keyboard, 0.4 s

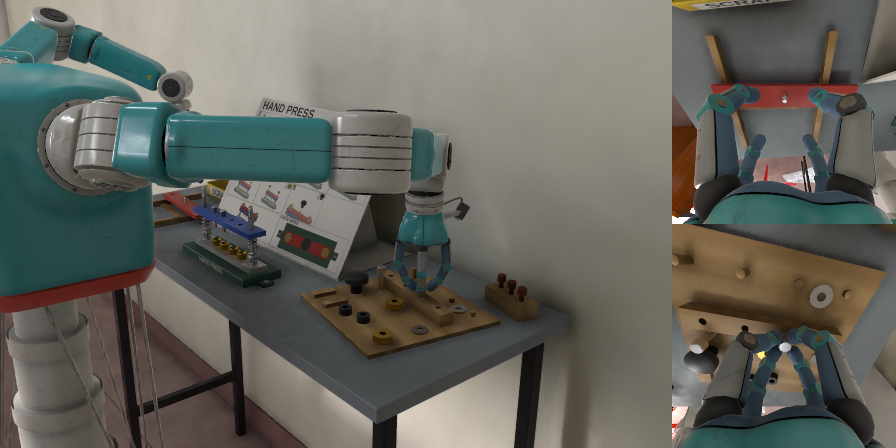R 136 454 1036, 0 100 0, -13 0 -99, 13, tips 0 -12 124, 14 0 123, 0 14 123, -12 0 123. L -364 419 1585, 0 100 0, 98 0 -21, 70, tips 0 42 124, 42 0 123, 0 -42 123, -42 0 124. Base. Camera 506, 0 32 95, 100 1 0

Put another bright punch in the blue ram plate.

R> x13 thumb 0 7 -5 index -11 0 -7 middle 0 -11 -7 ring 11 0 -7 L> x1
